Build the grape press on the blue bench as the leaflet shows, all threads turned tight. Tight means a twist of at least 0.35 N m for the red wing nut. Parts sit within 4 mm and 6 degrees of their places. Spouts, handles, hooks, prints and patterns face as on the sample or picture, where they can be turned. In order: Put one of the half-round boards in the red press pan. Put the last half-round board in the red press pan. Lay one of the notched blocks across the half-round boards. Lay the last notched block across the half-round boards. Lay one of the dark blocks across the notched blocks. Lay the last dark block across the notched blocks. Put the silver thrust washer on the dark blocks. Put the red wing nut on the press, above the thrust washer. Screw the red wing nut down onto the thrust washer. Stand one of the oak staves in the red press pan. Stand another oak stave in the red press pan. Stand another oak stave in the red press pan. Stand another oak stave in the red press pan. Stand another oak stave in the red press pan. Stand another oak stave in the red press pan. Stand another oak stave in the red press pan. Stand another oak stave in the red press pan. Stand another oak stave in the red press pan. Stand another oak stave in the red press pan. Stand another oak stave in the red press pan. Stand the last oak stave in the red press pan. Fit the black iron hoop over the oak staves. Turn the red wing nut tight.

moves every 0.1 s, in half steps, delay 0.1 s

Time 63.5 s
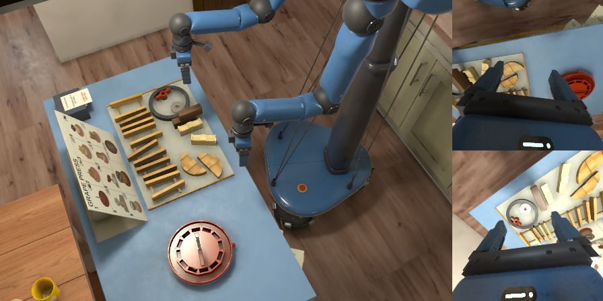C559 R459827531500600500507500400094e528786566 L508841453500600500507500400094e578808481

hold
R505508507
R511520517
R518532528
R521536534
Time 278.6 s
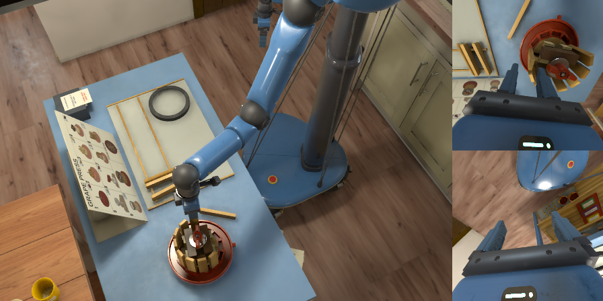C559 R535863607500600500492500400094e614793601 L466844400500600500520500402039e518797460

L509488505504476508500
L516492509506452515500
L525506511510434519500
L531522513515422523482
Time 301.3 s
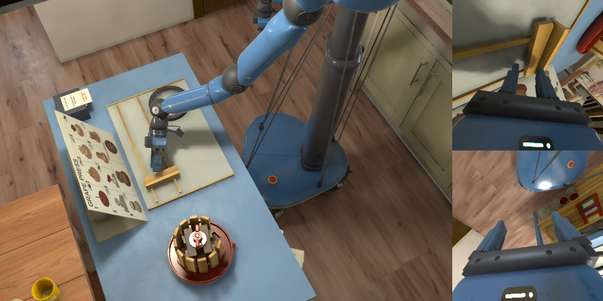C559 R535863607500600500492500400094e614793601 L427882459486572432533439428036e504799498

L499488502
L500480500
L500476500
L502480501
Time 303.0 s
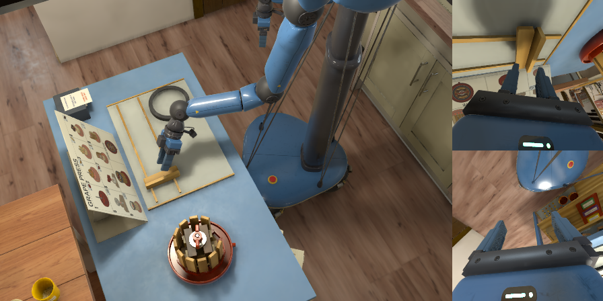C559 R535863607500600500492500400094e614793601 L436872456462579452542468415036e536811496

L533494491528504529500
L518506494519502518500
L508512496512502510500
L503510500
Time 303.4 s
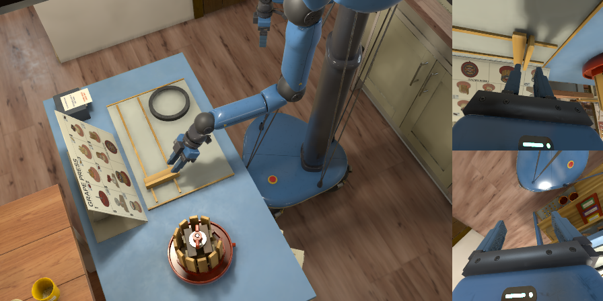C559 R535863607500600500492500400094e614793601 L444870454443577471542497410022e551812498

L502506501
hold
hold
L500500500
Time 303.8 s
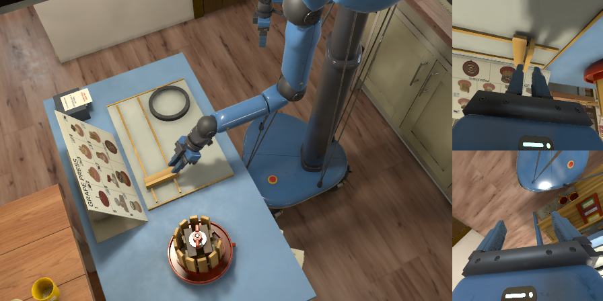C559 R535863607500600500492500400094e614793601 L445872454442577473542500409021e552812498

hold
L500504500
L500512500
L500524500
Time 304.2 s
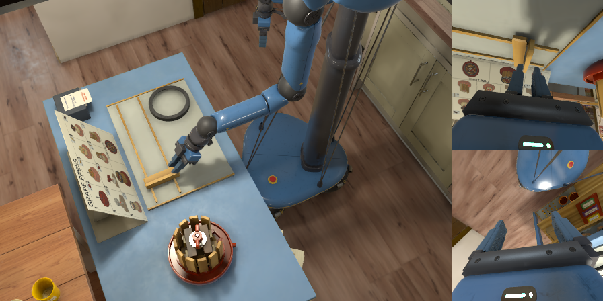C559 R535863607500600500492500400094e614793601 L445873454442577473542500409021e552812498

L500534500
L500538500
L500532500
L500524500500500500479
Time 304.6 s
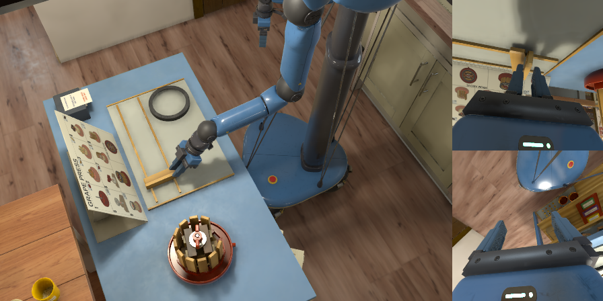C559 R535863607500600500492500400094e614793601 L445880454442577473542500409021e550812498

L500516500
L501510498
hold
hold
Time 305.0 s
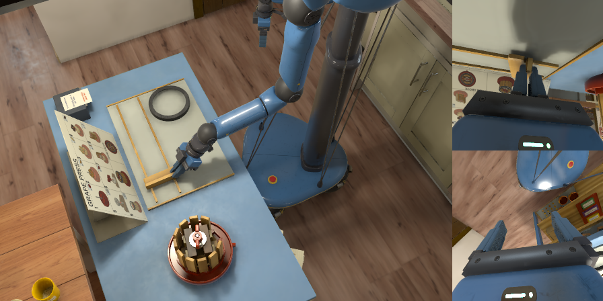C559 R535863607500600500492500400094e614793601 L444883454442576473542500409010e549812497

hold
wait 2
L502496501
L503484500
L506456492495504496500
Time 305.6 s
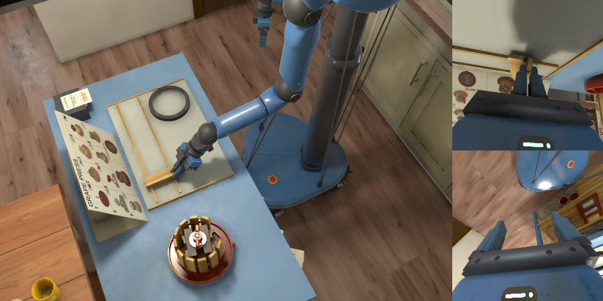C559 R535863607500600500492500400094e614793601 L445882454442577473542500409010e549812497

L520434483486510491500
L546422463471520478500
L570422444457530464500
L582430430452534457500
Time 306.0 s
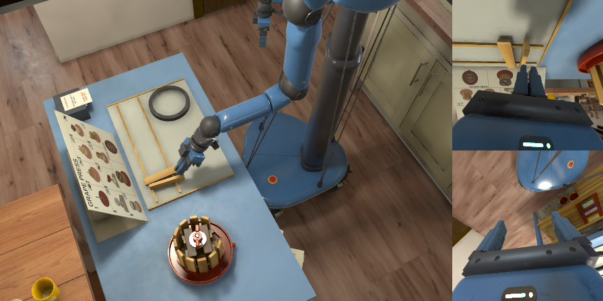C559 R535863607500600500492500400094e614793601 L452868448448579467530481407001e554812499

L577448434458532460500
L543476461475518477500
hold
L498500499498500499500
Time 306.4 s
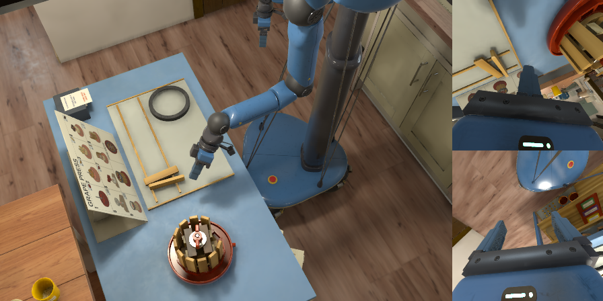C559 R535863607500600500492500400094e614793601 L464859437458580456506455411000e558811502

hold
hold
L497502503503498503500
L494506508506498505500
